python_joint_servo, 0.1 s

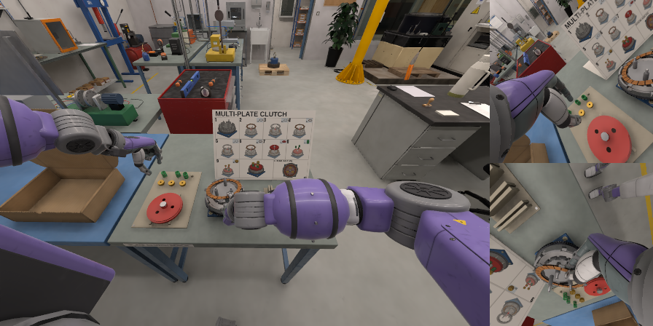R joints 73 13 -102 111 31 -65 -101, 370 142 970, 75 57 -33, -36 -6 -93, 0, tips 14 38 124, 24 50 125, 7 52 125, -10 43 56. L joints 8 106 -26 119 65 -29 43, 375 398 1055, 0 0 -100, -100 4 0, 22, tips 15 -21 125, 15 -72 125, 6 -43 74, -10 -40 66. Torso joints 539. Base. Head 14 45. Camera 83 19 1437, 69 17 -70, 24 -97 0
right.servo_j([1.280, 0.226, -1.773, 1.932, 0.544, -1.128, -1.755])
right.gripper.move(0.000)
right.move_thumb(0.014, 0.038, 0.124)
right.move_index(0.024, 0.050, 0.125)
right.move_middle(0.007, 0.052, 0.125)
right.move_ring(-0.010, 0.043, 0.056)
left.servo_j([0.148, 1.854, -0.446, 2.083, 1.141, -0.515, 0.749])
left.gripper.move(0.022)
left.move_thumb(0.015, -0.021, 0.125)
left.move_index(0.015, -0.072, 0.125)
left.move_middle(0.006, -0.043, 0.074)
left.move_ring(-0.010, -0.040, 0.066)
torso.move(0.539)
base.move(0.000, 0.000, 0.000)
head.move(0.240, 0.779)

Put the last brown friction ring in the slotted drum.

right.servo_j([1.273, 0.227, -1.778, 1.925, 0.535, -1.120, -1.756])
right.move_thumb(0.022, 0.053, 0.119)
right.move_index(0.023, 0.046, 0.124)
right.move_middle(0.005, 0.045, 0.121)
left.move_thumb(0.015, -0.021, 0.124)
left.move_index(0.014, -0.072, 0.125)
left.move_middle(0.006, -0.044, 0.074)
left.move_ring(-0.010, -0.041, 0.066)
